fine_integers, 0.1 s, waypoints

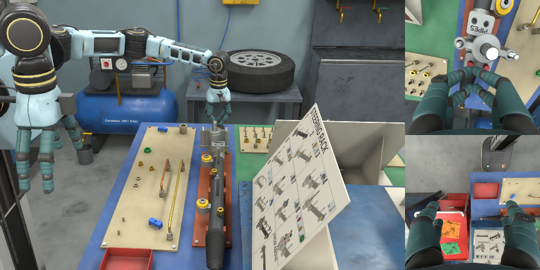R 309 -361 411, 0 0 -100, 0 100 0, 112, tips 19 -66 131, 19 66 131, -19 66 131, -19 -66 131. L 573 364 139, 0 -1 -100, -98 -20 0, 0, tips 18 5 130, 19 -7 130, -19 -5 131, -19 7 130. Base. Camera 594 -893 757, -5 88 -47, 100 6 0
30904,-36130,41101,-4,-31387,-27,11170,1858,-6585,13116,1857,6570,13121,-1857,6570,13121,-1857,-6569,13121,57259,36441,13908,24282,-19913,115,0,1823,539,13023,1857,-678,12990,-1857,-517,13051,-1857,675,13032,0,0,0

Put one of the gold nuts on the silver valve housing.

30805,-36133,41114,-1,-31409,-17,11170,1858,-6583,13116,1857,6567,13122,-1857,6567,13123,-1857,-6567,13123,48680,33914,15567,27304,-15652,178,2688,1821,2062,13056,1857,-2178,13090,-1857,-2100,13076,-1857,2175,13132,10,-38,-4
